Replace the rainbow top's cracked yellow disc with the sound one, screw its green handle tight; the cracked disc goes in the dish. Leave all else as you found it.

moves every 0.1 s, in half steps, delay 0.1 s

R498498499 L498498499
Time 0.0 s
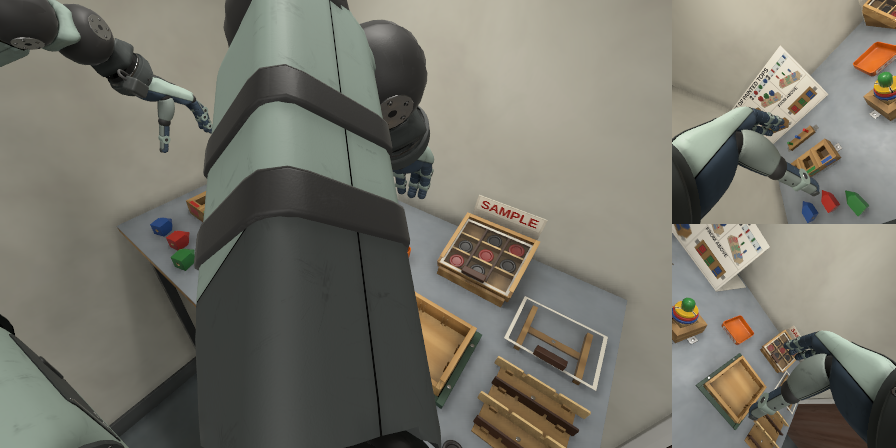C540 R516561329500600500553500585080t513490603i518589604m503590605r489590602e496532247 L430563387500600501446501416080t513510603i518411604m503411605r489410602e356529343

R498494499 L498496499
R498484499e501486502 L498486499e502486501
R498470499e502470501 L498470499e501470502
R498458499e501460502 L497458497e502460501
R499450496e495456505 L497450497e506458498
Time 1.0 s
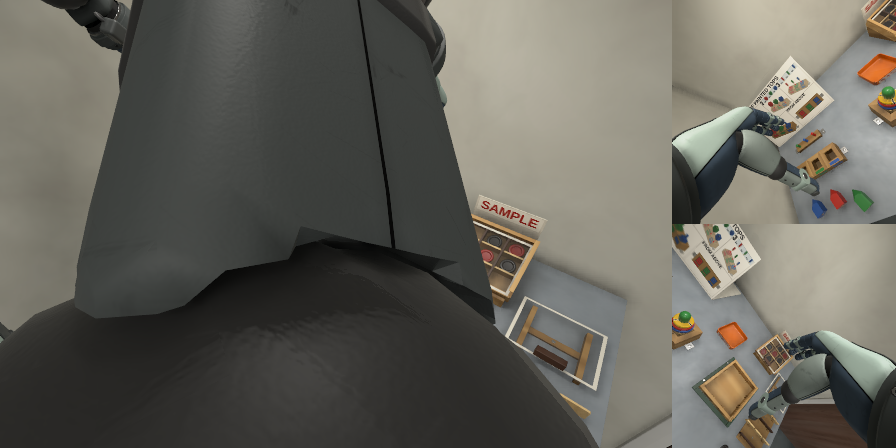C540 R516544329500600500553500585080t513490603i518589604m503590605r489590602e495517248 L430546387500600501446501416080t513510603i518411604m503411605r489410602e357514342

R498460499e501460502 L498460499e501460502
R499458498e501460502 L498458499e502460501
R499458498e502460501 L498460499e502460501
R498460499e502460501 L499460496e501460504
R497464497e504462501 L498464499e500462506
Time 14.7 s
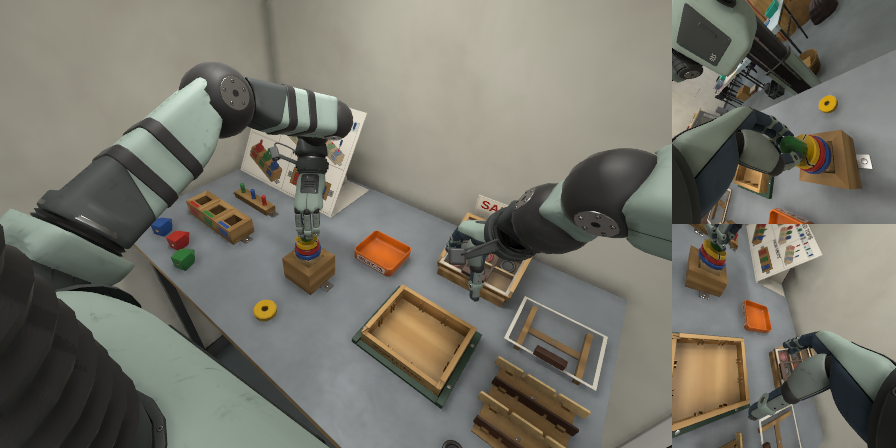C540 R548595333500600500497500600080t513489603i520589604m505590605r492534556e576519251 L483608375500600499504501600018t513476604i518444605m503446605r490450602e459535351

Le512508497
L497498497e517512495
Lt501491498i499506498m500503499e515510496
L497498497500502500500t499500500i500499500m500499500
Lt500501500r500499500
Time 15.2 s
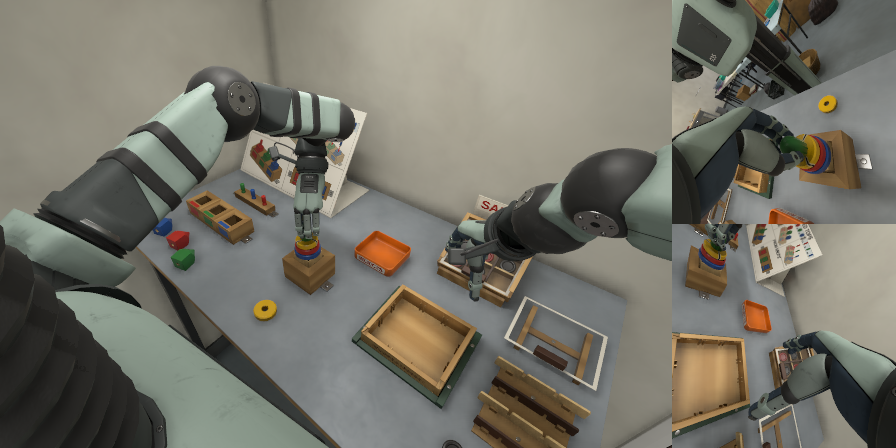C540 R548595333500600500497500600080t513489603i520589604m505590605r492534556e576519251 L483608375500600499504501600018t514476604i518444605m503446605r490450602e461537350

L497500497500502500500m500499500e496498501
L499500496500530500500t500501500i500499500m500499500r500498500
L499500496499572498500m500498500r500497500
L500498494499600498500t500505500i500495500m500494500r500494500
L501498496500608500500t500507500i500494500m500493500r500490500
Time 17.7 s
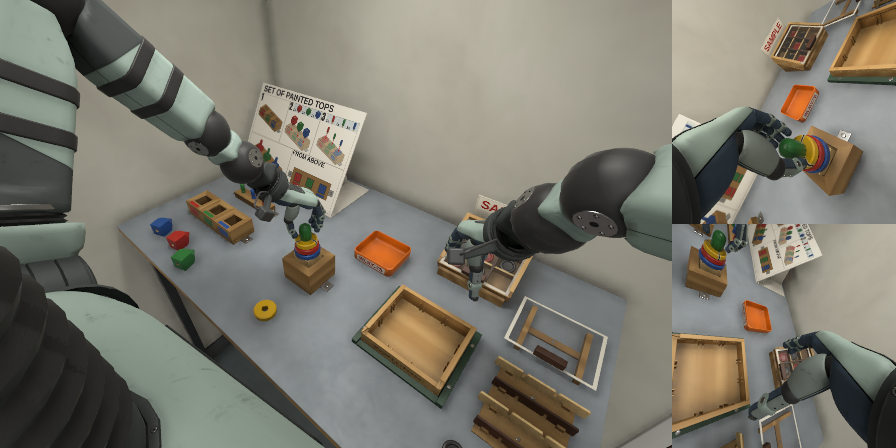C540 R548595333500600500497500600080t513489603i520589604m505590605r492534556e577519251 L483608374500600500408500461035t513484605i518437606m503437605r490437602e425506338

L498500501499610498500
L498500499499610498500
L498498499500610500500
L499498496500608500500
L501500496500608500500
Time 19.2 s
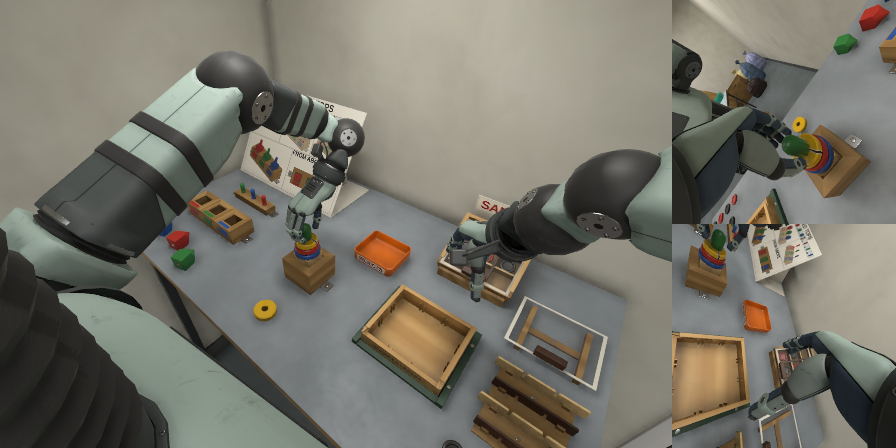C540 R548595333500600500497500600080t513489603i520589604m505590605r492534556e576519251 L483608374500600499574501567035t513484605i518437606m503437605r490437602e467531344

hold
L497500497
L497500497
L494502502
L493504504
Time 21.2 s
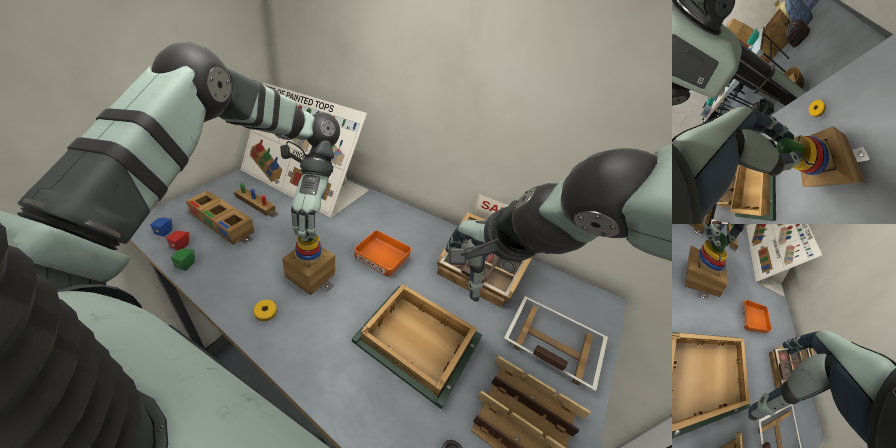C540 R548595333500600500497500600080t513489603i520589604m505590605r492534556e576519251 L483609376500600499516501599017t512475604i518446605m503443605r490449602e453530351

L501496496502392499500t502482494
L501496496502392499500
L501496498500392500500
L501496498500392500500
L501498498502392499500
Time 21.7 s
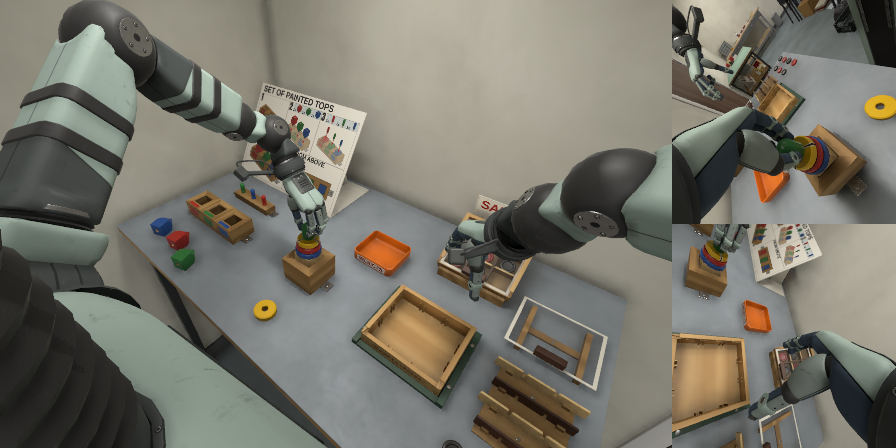C540 R548595333500600500497500600080t513489603i520589604m505590605r492534556e576519251 L483608375500600499423501564017t512475604i517447605m504444605r490451602e432520350

L504498499502390499500e451462470
L504498499500390500500
L502498499501392502500
L502498499501392502500
L502498499502394501500
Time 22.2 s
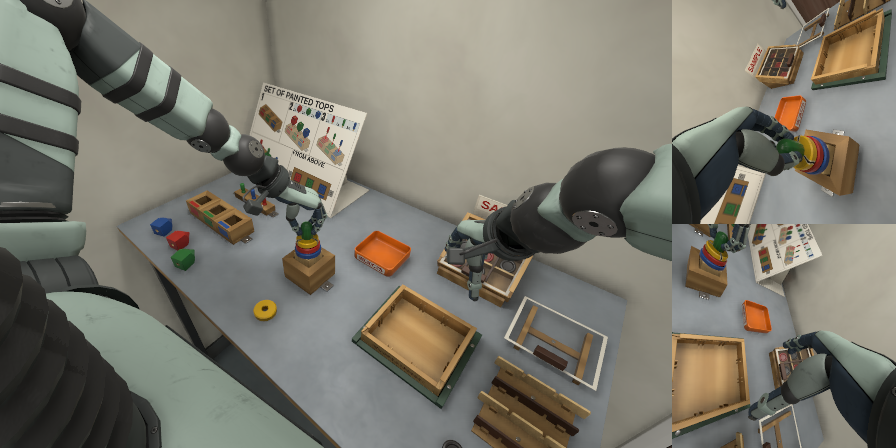C540 R548595333500600500497500600080t513489603i520589604m505590605r492534556e576519251 L483609375500600500406500466017t512475604i517447605m504444605r490451602e422509341

L500498500502396501500e556480479
L500498500500400500500e556496493
L498498501500406500500
L498498501501404502500e616500469
L500498500501396502500
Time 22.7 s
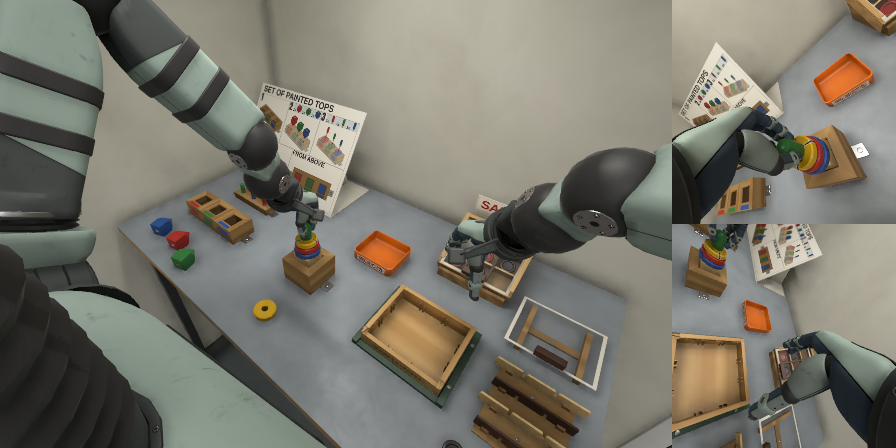C540 R548595333500600500497500600080t513489603i520589604m505590605r492534556e576519251 L484608375500600500473500404017t513475604i517447605m504444605r490451602e439503334

L498500501502390501500
L498500501502390501500
L496498501502390499500
L496498501500390500500
L496500499501390502500
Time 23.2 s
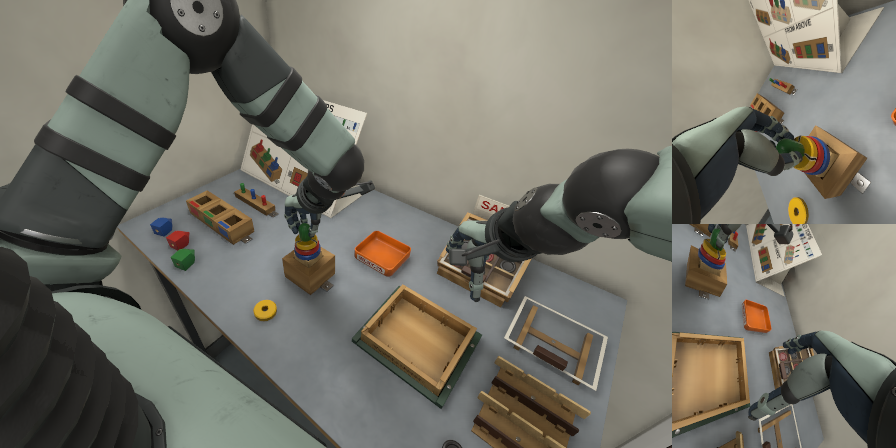C540 R548595333500600500497500600080t513489603i520589604m505590605r492534556e576519251 L484608376499600500569501427017t512475604i517447605m504444605r490451602e464510329

L496500499501390502500
L497500497501392502500
L497500497500392500500t503481493i500509497e549572506
L497498497500392500500
L497498497500394500500e521564517
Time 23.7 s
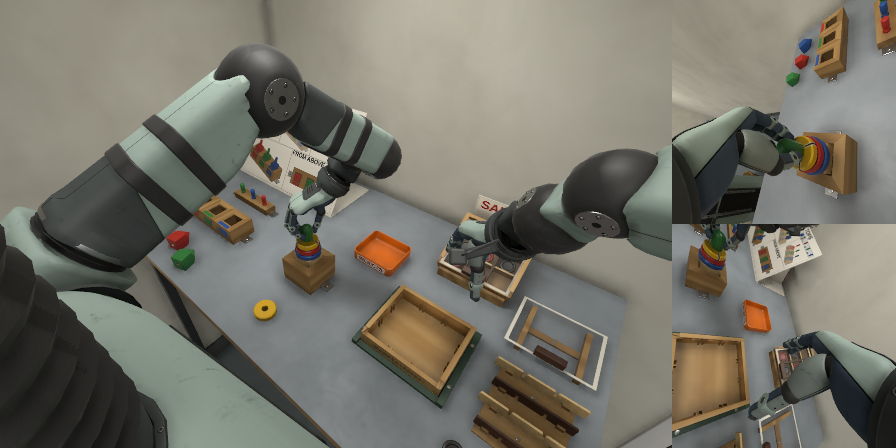C540 R548595333500600500497500600080t513489603i520589604m505590605r492534556e576519251 L484608375499600500597501524017t512475604i518447605m504444605r490451602e477527333

L499498498502392499500e485540537
L495498497500392500500e458520553
L495498497499394498500i499510497m500510496e435508561
L495500497500398500500e414500564
L497498497500420500500e421502552
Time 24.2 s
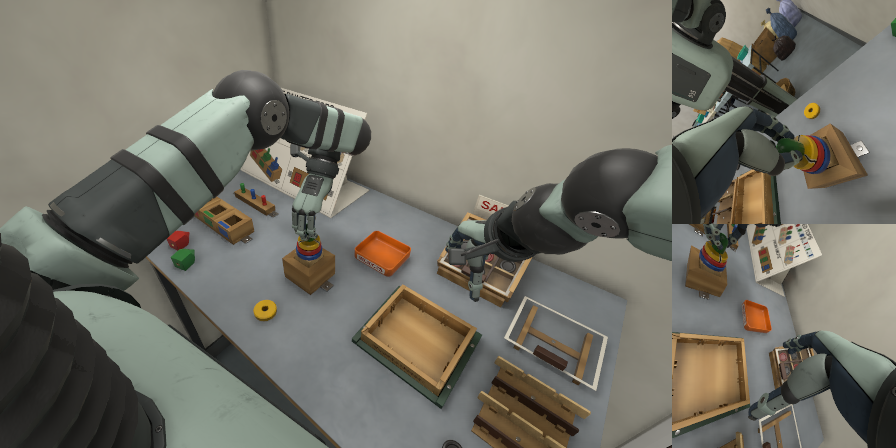C540 R548595333500600500497500600080t513489603i520589604m505590605r492534556e577519251 L484608375500600500531500595017t513474604i518447605m503444605r490451602e471536343

L497496497500460500500
hold
hold
hold
hold
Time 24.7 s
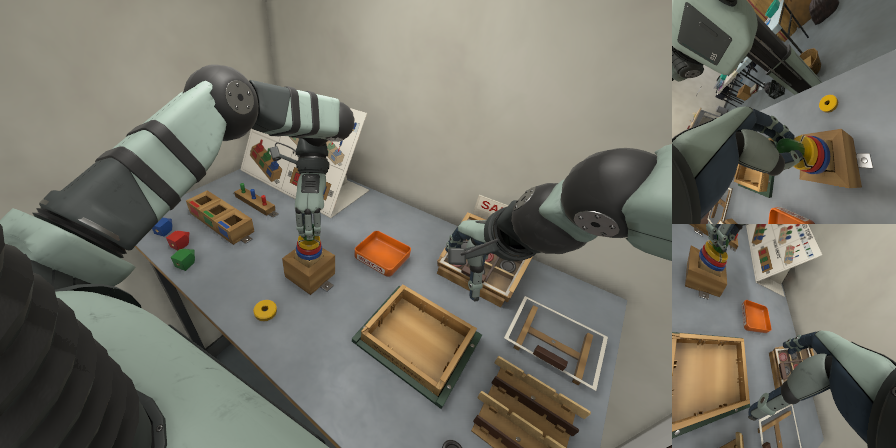C540 R548595333500600500497500600080t513489603i520589604m505590605r492534556e576519251 L484608375500600499504501600016t513475604i518447605m503444605r490451602e461536350

hold
Lt501482493
Le514510496
Lt501485495i499508498m501509497
Lt500494498i500503499m500504499
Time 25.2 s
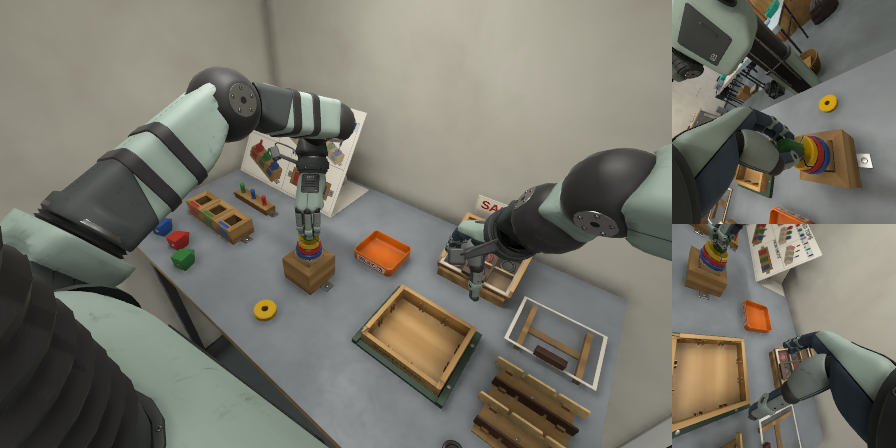C540 R548595333500600500497500600080t513489603i520589604m505590605r492534556e576519251 L484608375500600499504501600016t513475604i518447605m503444605r490451602e462537350

L499500498500502500500t500501500i500499500m500499500
Lr500499500
L497498497500506500500i500499500m500499500r500498500
L497500497501538498500t500501500i500499500m500499500
L499500496501580498500t500502500i500498500m500498500r500497500
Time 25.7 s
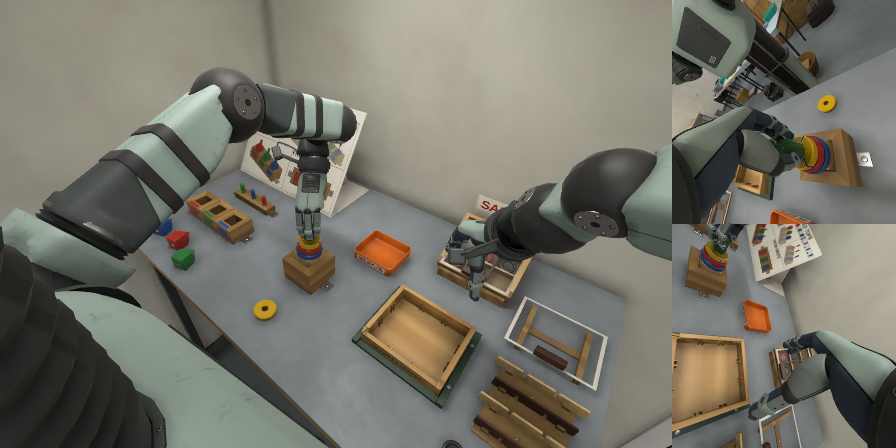C540 R548595333500600500497500600080t513489603i520589604m505590605r492534556e576519251 L484608375500600499511501599020t513477604i519445605m503442605r490449602e463537349

L501498496500602500500t500507500i500494500m500494500r500493500
L501498496500608500500t499509500i500493500m500494500r500489500
L499500498500608500500i499494500m500497500r500490500
L498500499500608500500t499503500
L496498499499608498500
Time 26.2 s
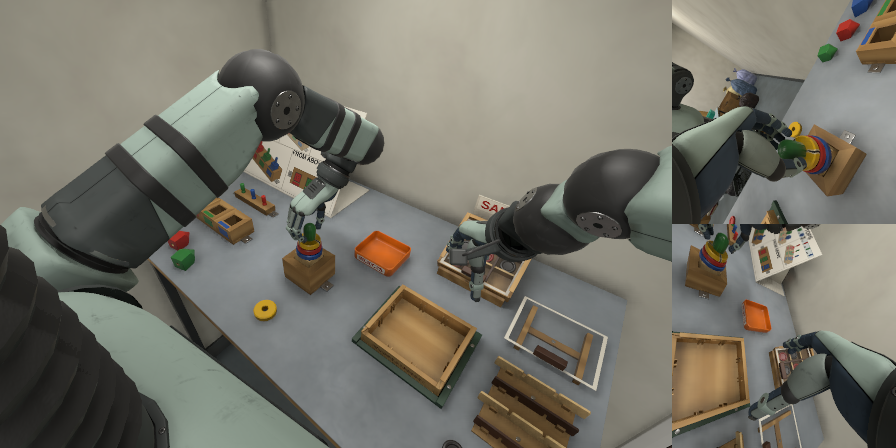C540 R548595333500600500497500600080t513489603i520589604m505590605r492534556e576519251 L484609375499600499588501547036t513485604i518438605m503436605r490438602e477529334

L498498499499608498500t500499500e507452447
L499500498501608498500e486452471
L498500499501608498500e463452493
L498498501500608500500e457452495
L498498501500608500500
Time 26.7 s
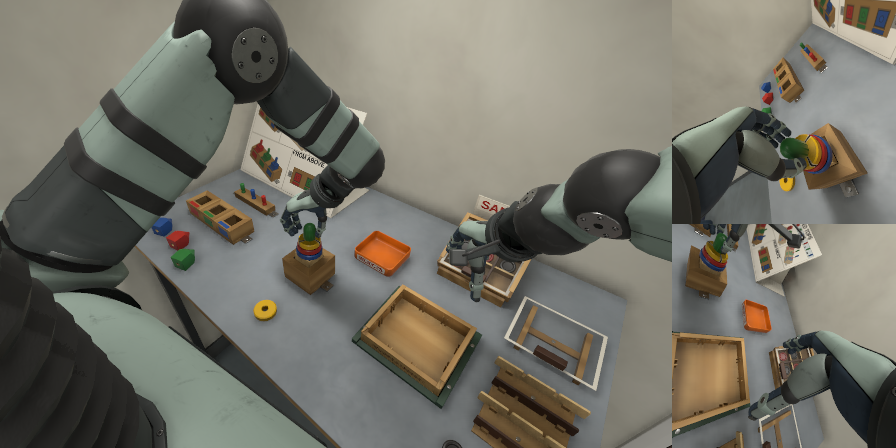C540 R548595333500600500497500600080t513489603i520589604m505590605r492534556e576519251 L484609375499600499585500447035t513485604i518437605m503436605r490437602e475515323

L500498500501608498500
L499498498501608498500
L499498498499608498500
L500498500499604498500
L498498501499598498500
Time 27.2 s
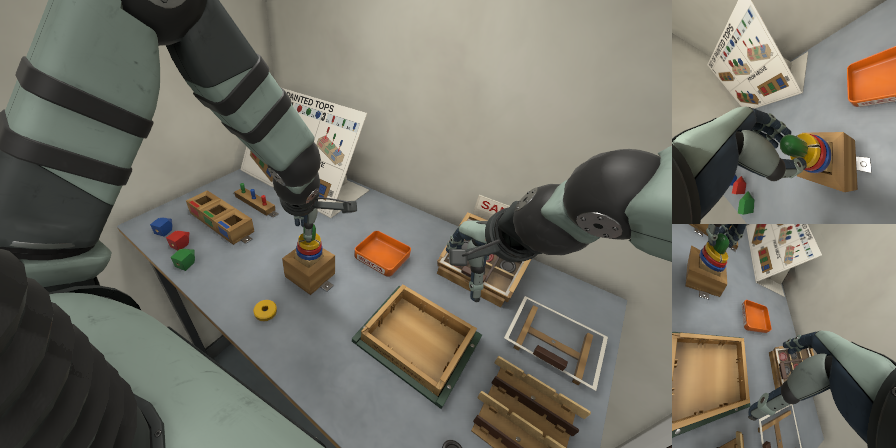C540 R548595333500600500497500600080t513489603i520589604m505590605r492534556e577519251 L484608375499600500498500400035t513485604i518437605m503436605r490437602e461503322

L496498501499594498500
L498498501499594498500
L498498499499594498500
L498498499501596498500
L498500501501602498500
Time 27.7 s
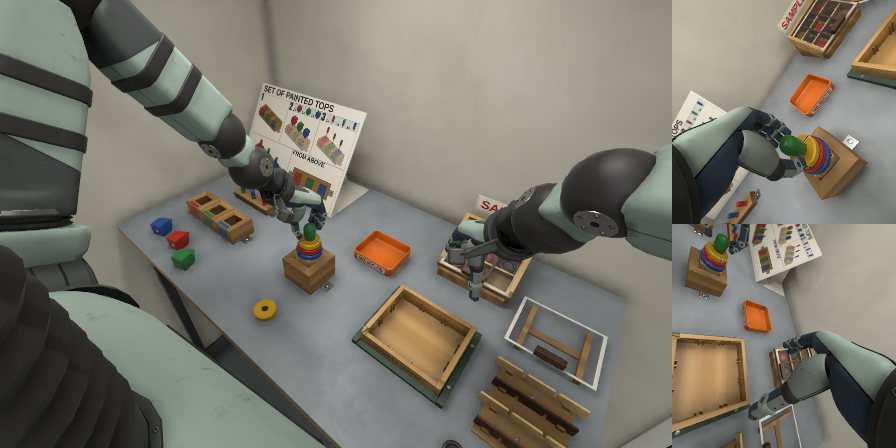C540 R548595333500600500497500600080t513489603i520589604m505590605r492534556e577519251 L484608375500600500421500439035t513485604i518437605m503436605r490437602e433502335

L500500500500606500500
L499498498500610500500
L499498498500610500500
L498500499500608500500
L497500497499610498500
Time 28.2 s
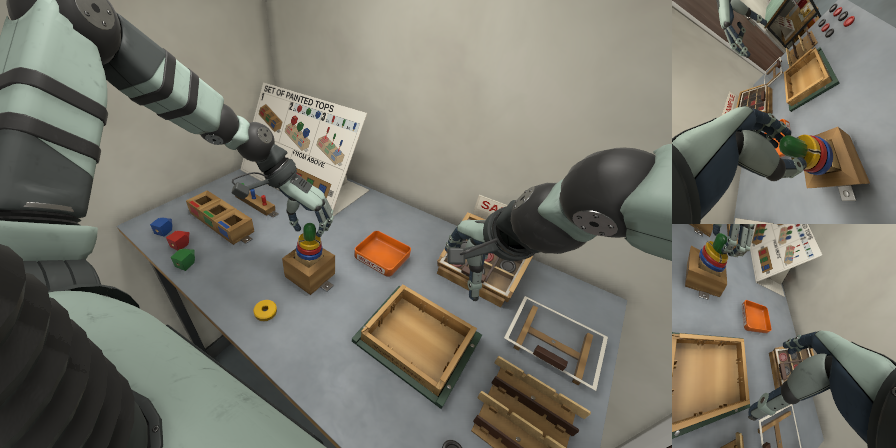C540 R548595333500600500497500600080t513489603i520589604m505590605r492534556e576519251 L484608375501600500407500536035t513485604i518437605m503436605r490437602e427513345

L499500496499610498500
L499500496500608500500
L499500496500608500500
L497500497500608500500
L497500497501608502500
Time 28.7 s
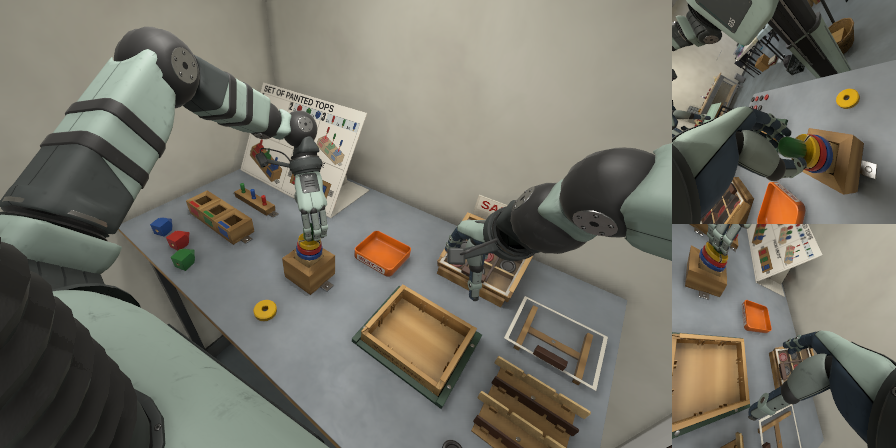C540 R548595333500600500497500600080t513489603i520589604m505590605r492534556e576519251 L484608375501600500485501599035t513485604i518437605m503436605r490437602e443527353

L499500498501608502500
L499500498500606500500
L499500496500596500500e576514467
L499500496500558500500
hold
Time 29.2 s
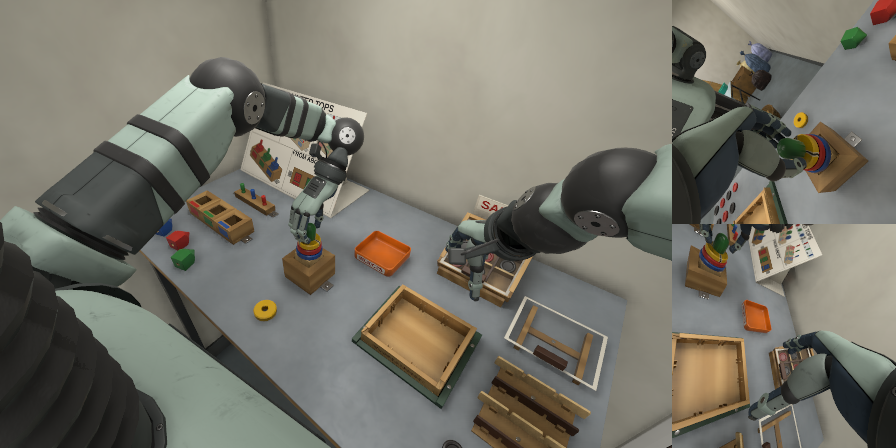C540 R548595333500600500497500600080t513489603i520589604m505590605r492534556e576519251 L485608375500600499572501570035t513485604i518437605m503436605r490437602e464534348

L496500499500502500500
L494500500
hold
Lt500499500i500501500m501502500r500502500
Lt500495500i500505500m501506500r500505500
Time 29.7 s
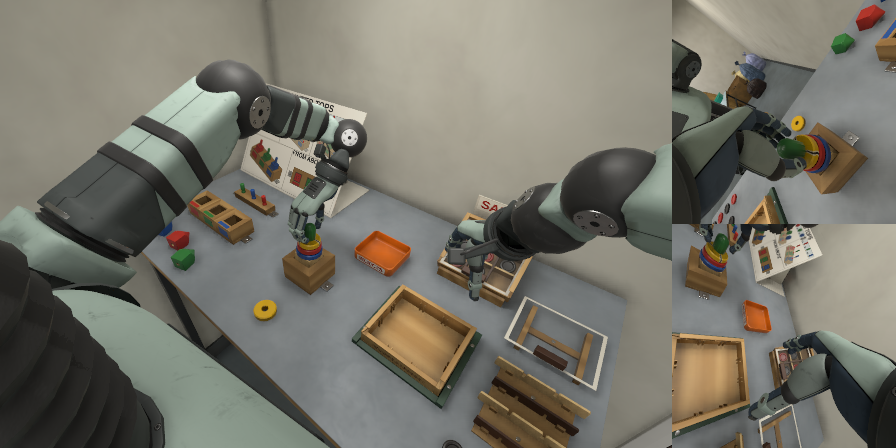C540 R548595333500600500497500600080t513489603i520589604m505590605r492534556e577519251 L484609375500600499574501567035t513485604i518437605m503437605r490437602e466534347

L498500499t500492500i500508500r500505500
L498500499500498500500t500491500i500505500m500505500r500505500
Lt500497500i500505500m500505500r500505500
L498500499500496500500t500501500i500501500m500501500r500506500
L497500497500490500500t501494499i500505499m500502499r500505500
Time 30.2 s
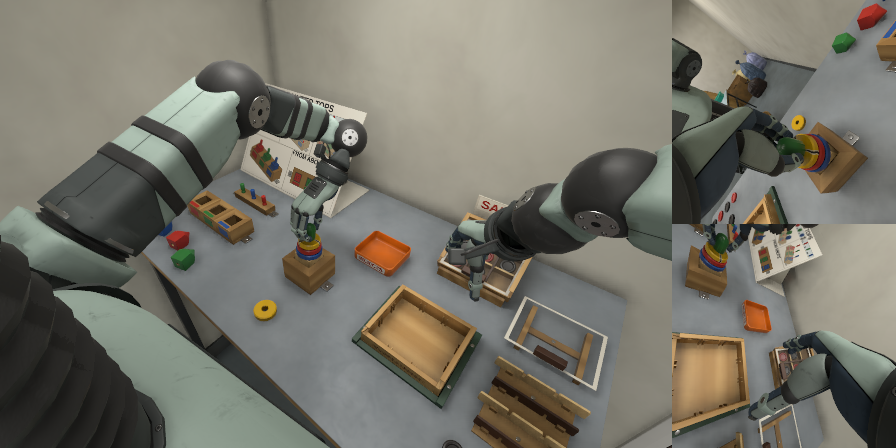C540 R548595333500600500497500600080t513489603i520589604m505590605r492534556e577519251 L485609375500600499573501568022t513478604i518444605m504443606r490444602e465534347

L497500497500454500500t502485495i500508497m500503498
L495500497502414499500t502480494i500510497m500505498
L493498498502396499500t501488496i499507498m500503499
L495498495500392500500t501488497i499509498m500505499r500502500
L497498495500390500500t502486496i499510497
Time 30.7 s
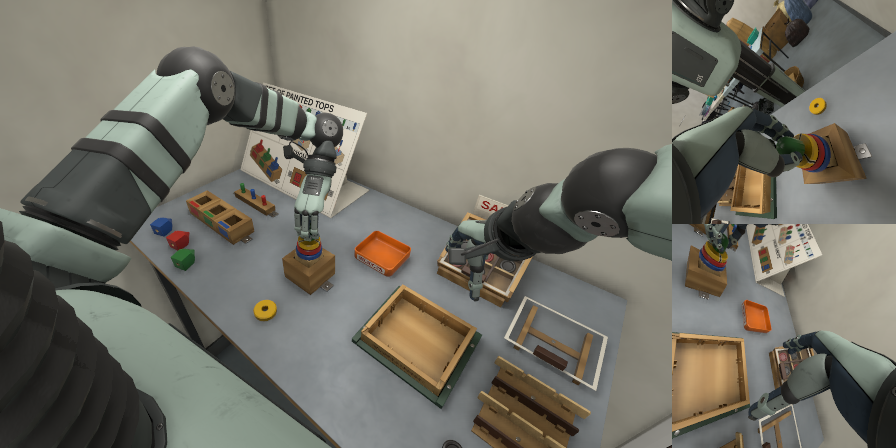C540 R548595333500600500497500600080t513489603i520589604m505590605r492534556e577519251 L484609375500600500516500599019t512476604i518444605m503444605r490448602e453532352

L499496496500390500500t502485496i499511497m500506498
L499496496500392500500t503484495
L499496496500392500500t503482494i499512496m500507497e433454481
L499496498500392500500
L499496498500392500500t503481494i499514496m501508498r500501500
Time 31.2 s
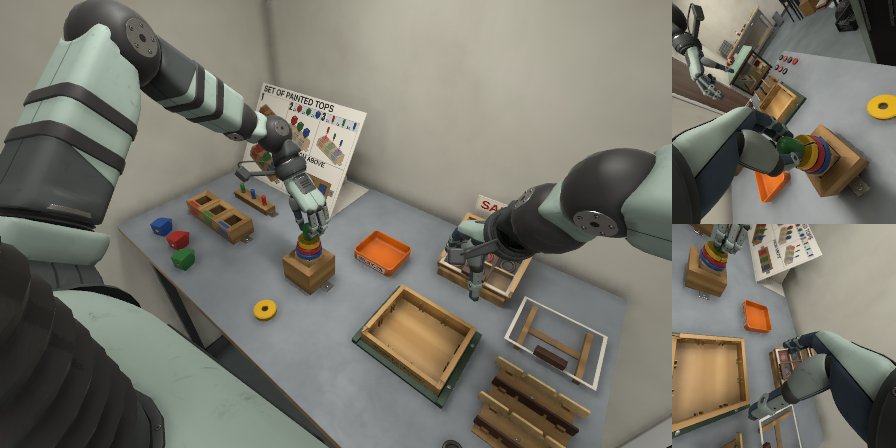C540 R548595333500600500497500600080t513489603i520589604m505590605r492534556e577519251 L484609375500600500422501563018t512475604i518445605m503444605r490450602e434520350

L499496498502392499500
L499498498502392501500
L499498498501392502500
L500498500500392500500
L500498500502394499500e547468467
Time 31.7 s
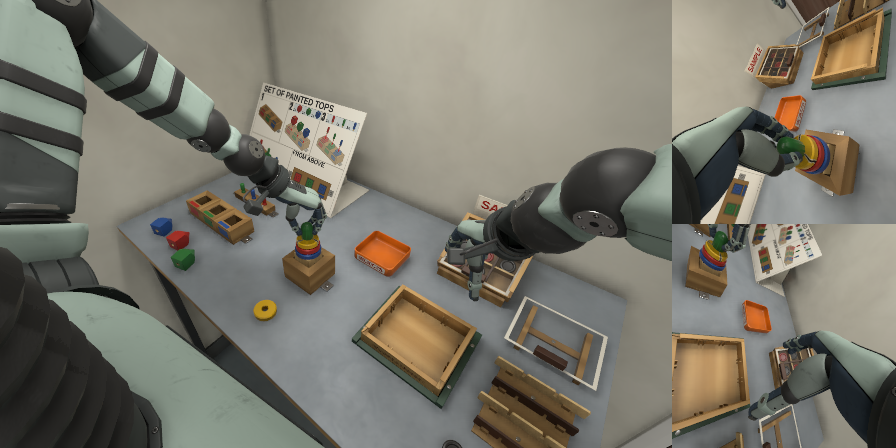C540 R548595333500600500497500600080t513489603i520589604m505590605r492534556e576519251 L483608375500600500406500466018t512476604i517445606m503445606r490451602e425508340

L502500499501396502500e552482478
L502500499501400502500e559496488
L500500500500406500500
L500500500500404500500
L502500499501396502500
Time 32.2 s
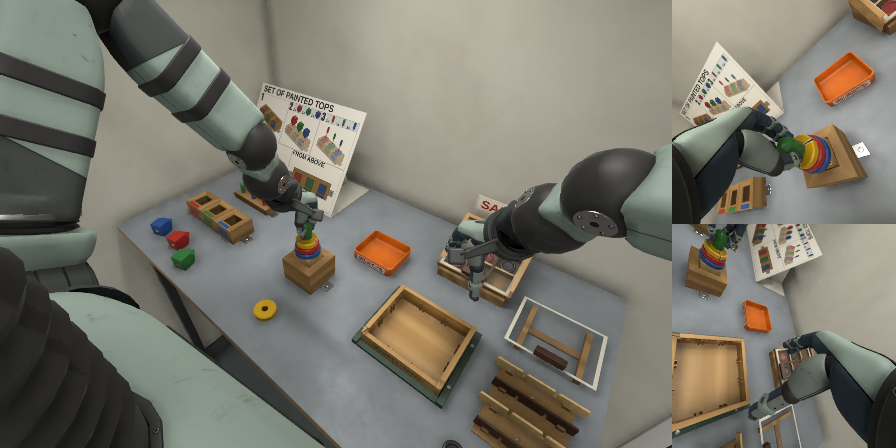C540 R548595333500600500497500600080t513489603i520589604m505590605r492534556e576519251 L483608375500600500473500404018t513476604i517445605m503445606r490451602e440503333

L501500498501392502500
L499502498502390501500
L498502501501390502500
L498500501500390500500
L498500499500390500500
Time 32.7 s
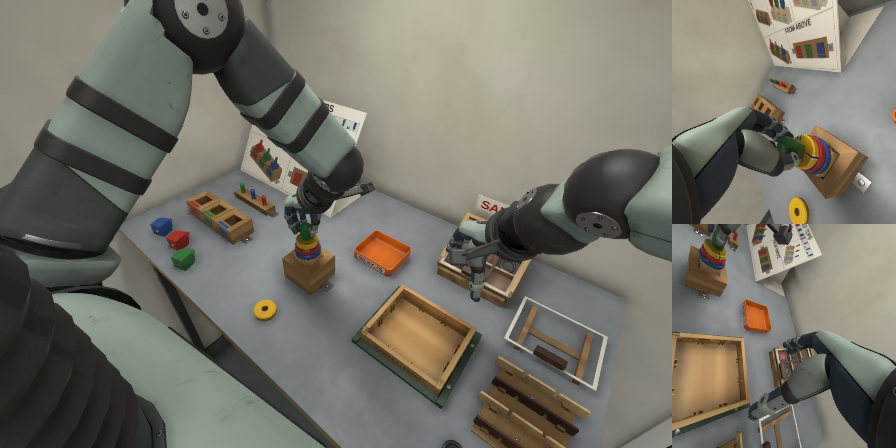C540 R548595333500600500497500600080t513489603i520589604m505590605r492534556e576519251 L484608375499600500569501427018t513476604i517445606m503445606r490451602e466509327

L496502499501390502500
L496502499501390502500
L497500497500392500500
L498500499500392500500e533574514
L496500499500392500500
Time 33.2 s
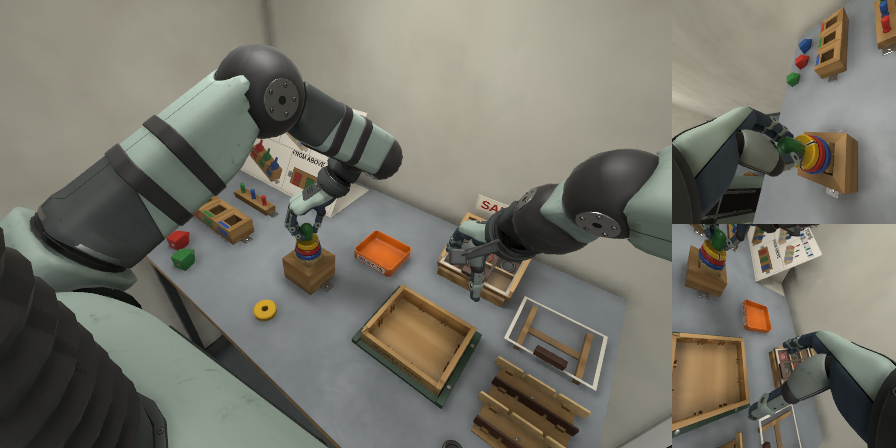C540 R548595333500600500497500600080t513489603i520589604m505590605r492534556e576519251 L484608375499600500597501524018t513476604i517445606m503445606r490451602e477527333

L495500497500392500500e491546536
L497500497500392500500e456518553
L493500498500394500500e428504565
L493500498500394500500e408502568
L496498499500418500500
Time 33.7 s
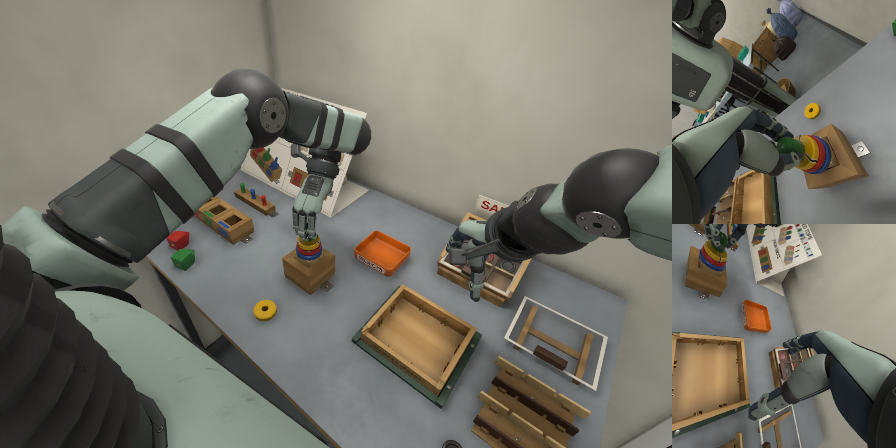C540 R548595333500600500497500600080t513489603i520589604m505590605r492534556e577519251 L484608375500600500530500595018t513476604i517445606m503445606r490451602e471536344

L496498499500462500500e463508524
hold
hold
hold
hold
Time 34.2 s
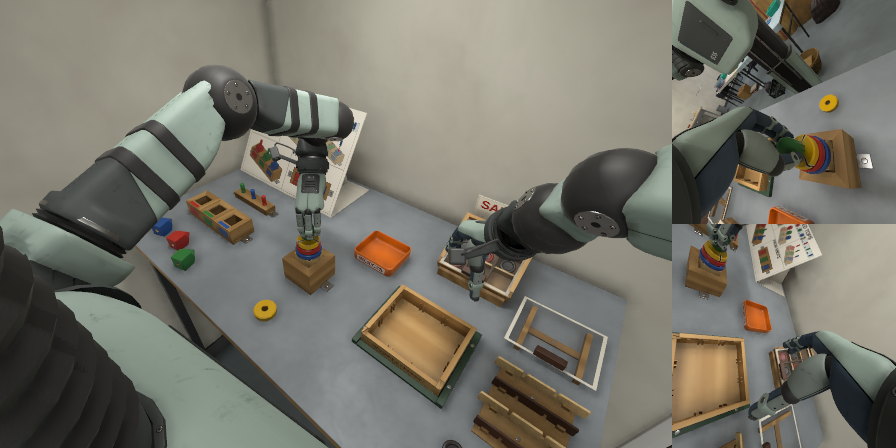C540 R548595333500600500497500600080t513489603i520589604m505590605r492534556e576519251 L484608375500600499503501600018t513476604i517445606m503445606r490451602e460536351

hold
Le512508497
Le519514495
Lt501486496i500509497m500505498
Lt500496499i500503499m500501499
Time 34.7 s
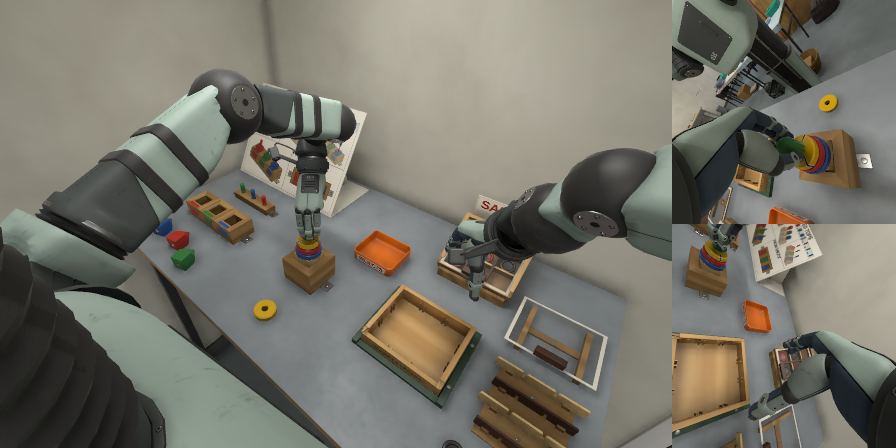C540 R548595333500600500497500600080t513489603i520589604m505590605r492534556e576519251 L484608375500600499503501600018t513476604i517445606m503445606r490451602e462537350

L497500497500502500500t500501500i500499500m500499500
L497500497r500499500
L499500496500510500500t500501500i500499500m500499500r500498500
L499500496499540498500m500499500
L497500497499570498500t500503500i500497500m500496500r500496500
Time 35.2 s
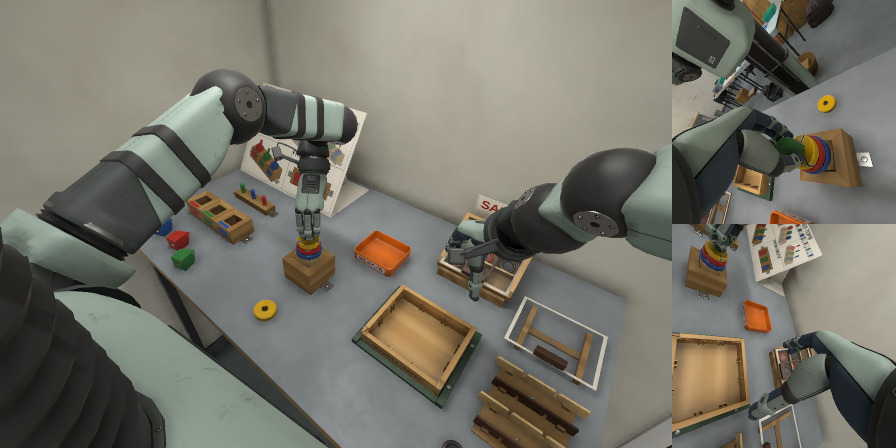C540 R548595333500600500497500600080t513489603i520589604m505590605r492534556e576519251 L484608375500600499511501599022t513478604i517443606m503443606r490450602e463537349

L499498496500590500500t500507500i500493500m500493500r500491500
L499498496502602499500r500488500
L499498496501608498500t500504500i500496500m500497500
L498500499499610498500
L496500499500608500500
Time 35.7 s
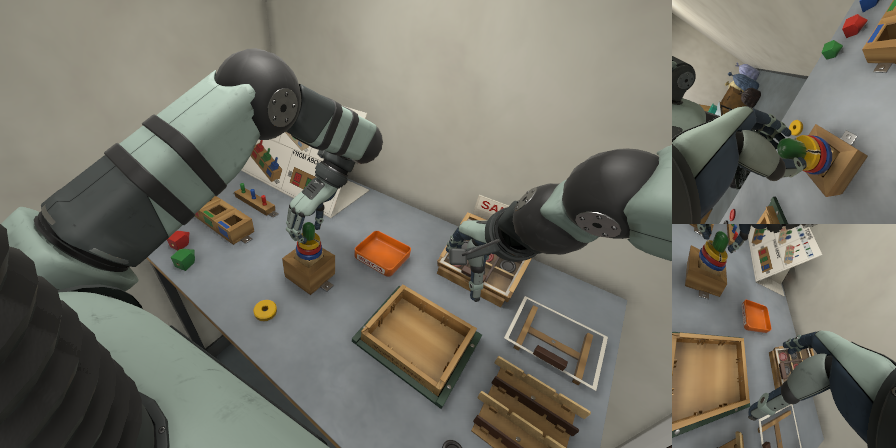C540 R548595333500600500497500600080t513489603i520589604m505590605r492534556e576519251 L484609375500600499586500551035t512485604i517437606m503436606r490437602e476529335

L496500499500606500500
L498500499499608498500e492450461
L498500499499608498500e466450488
L496498501501608498500e452450500
L499498502501608498500
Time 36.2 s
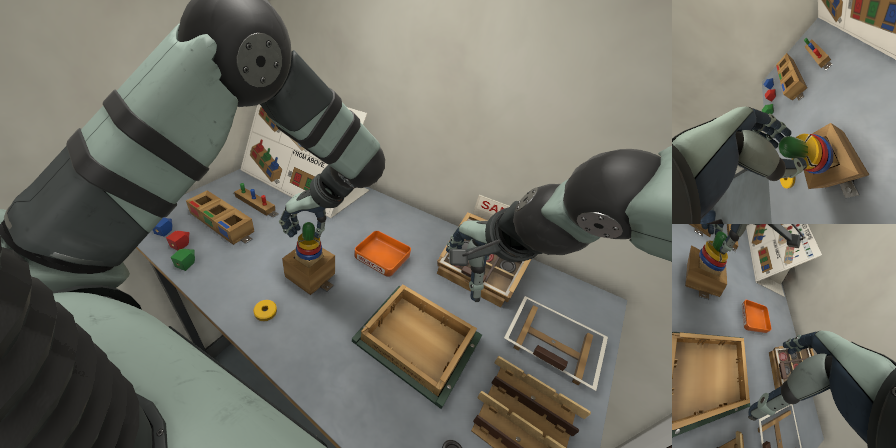C540 R548595333500600500497500600080t513489603i520589604m505590605r492534556e576519251 L483609375499600499587500451036t512485604i517437606m503436606r490437602e476515323

L500498500501610498500
L499498498501610498500
L498496499499608498500
L498498501499606498500
L499498502501600498500
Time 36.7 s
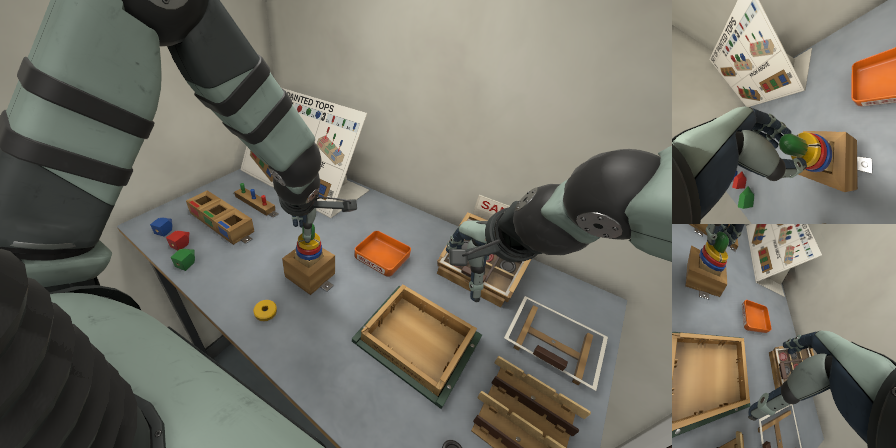C540 R548595333500600500497500600080t513489603i520589604m505590605r492534556e577519251 L483609375499600500502500400036t512485604i517437606m503436606r490437602e461503322

L497498503501594498500
L498498501500590500500
L498498501500590500500e393524555
L500498500499594498500
L498500499499602498500
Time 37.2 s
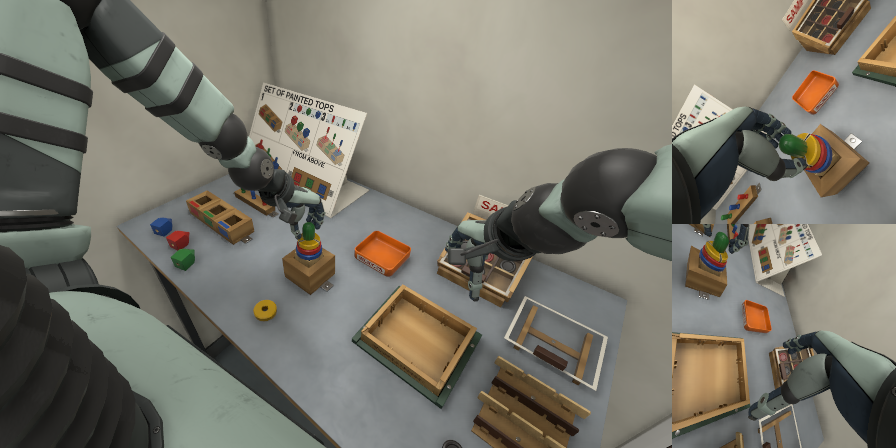C540 R548595333500600500497500600080t513489603i520589604m505590605r492534556e577519251 L484608375500600500424500435036t512485604i517437606m503436606r490437602e433502334

L498500499501608498500
L499498498501610498500
L499498498500610500500
L499500498500610500500
L501500498500610500500
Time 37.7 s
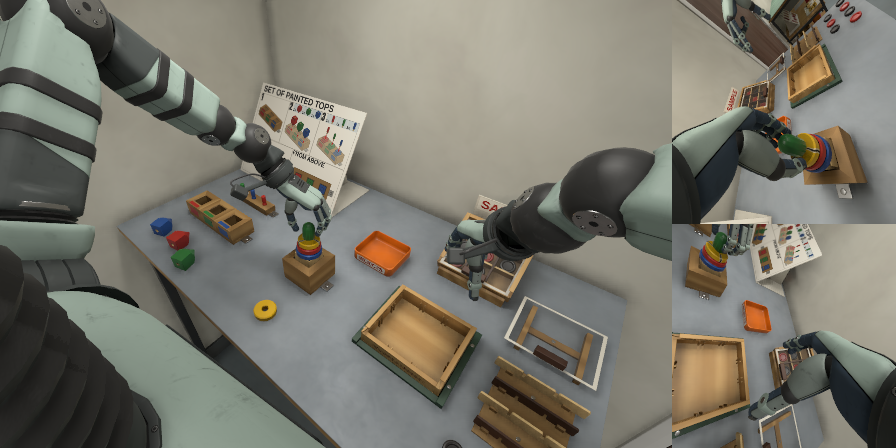C540 R548595333500600500497500600080t513489603i520589604m505590605r492534556e577519251 L484608375501600500405501532036t512485604i517437606m503436606r490437602e425513345

L499500496500608500500
L499500496500608500500
L499500496500610500500
L499500496500608500500
L497500497500608500500
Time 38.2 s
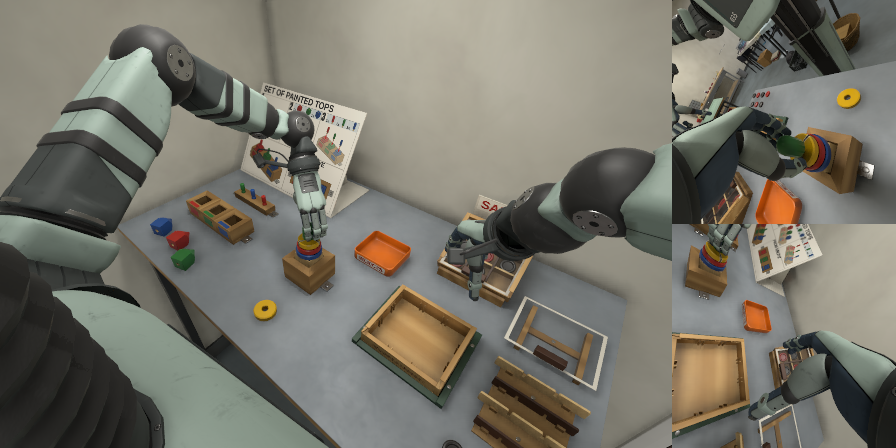C540 R548595333500600500497500600080t513489603i520589604m505590605r492534556e576519251 L484608376501600500480500598036t512485604i517437606m503436606r490437602e442526353

L497500497500600500500
L499500496501578502500
L499500496501550502500
L497498497500524500500
hold
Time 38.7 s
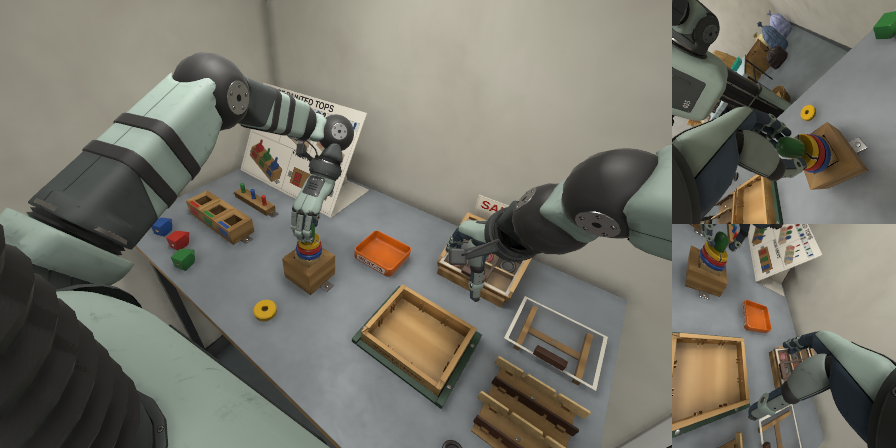C540 R548595333500600500497500600080t513489603i520589604m505590605r492534556e576519251 L484609375500600499550500586036t512485604i517437606m503436606r490437602e458533350

hold
L497500497
L499500496t500497500i500504499m500504499r500503500
L501500496t500493500i500506499m500506499r500505500
L503500495t500495500r500505500
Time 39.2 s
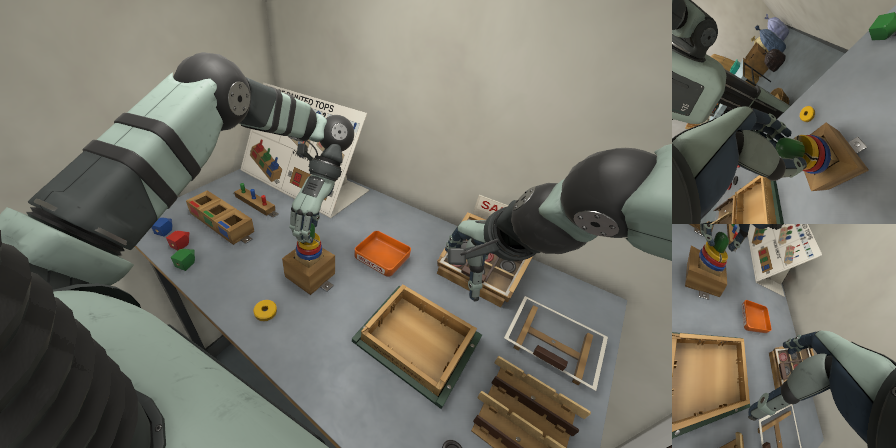C540 R548595333500600500497500600080t513489603i520589604m505590605r492534556e576519251 L484609375500600499551500586032t513483604i517439605m503438605r490438602e459533350

L501500496500498500500t500496500i500504500m500505500r500505500
Lt500497500i500503500m500504500r500505500
L498498499500498500500t500497500i500503500m500504500r500504500
L498498499500484500500t500501500i500499500m500501500r500503500
L497498497500454500500t501494499i500503500r500503500
